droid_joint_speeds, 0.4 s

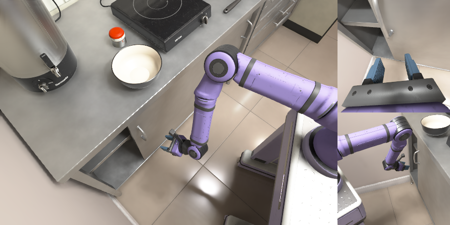R joints 13 86 27 107 8 -69 -31, 838 31 677, 84 -3 -54, -3 -100 1, 51. Camera 677 342 1714, 18 -41 -89, -93 -37 -2

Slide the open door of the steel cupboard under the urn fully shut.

[-0.08, 0.08, 0.02, -0.13, 0.01, -0.05, 0.01, 0.46]
